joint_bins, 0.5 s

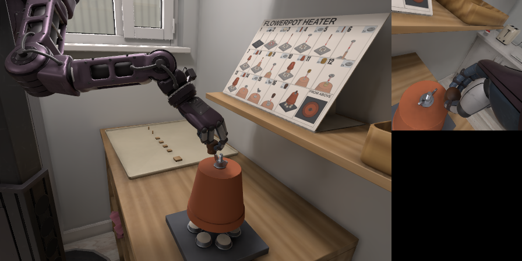R joints -51 8 91 94 35 -60 53, -149 -615 1091, 24 -18 -95, -56 -83 1, 19, tips 13 22 104, 20 54 105, 5 55 105, -9 35 47, -18 35 43. Torso joints 917. Base. Camera -659 -603 1319, 93 5 -37, 7 -100 5

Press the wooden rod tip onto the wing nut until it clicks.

135 139 124 125 117 124 136 15 128 128 128 128 128 128 128 128 128 128 128 128 128 128 128 128 128 128 128
